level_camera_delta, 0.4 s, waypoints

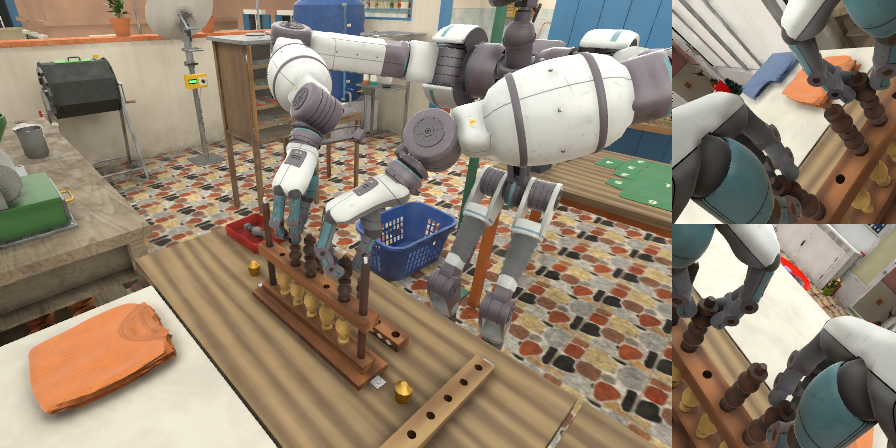R -83 398 688, -9 99 -6, -37 -9 -92, 15, tips 21 39 153, 34 75 155, 8 74 154. L 20 399 574, -8 99 -11, 96 11 27, 15, tips 22 -41 153, 34 -76 155, 8 -77 155. Base. Camera 623, 0 49 87, 100 0 0

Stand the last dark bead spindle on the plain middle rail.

R500486500500500500520t500492500i500511499m500511500 L500487501500500500519t500510500i500491500m500491500 B500500500
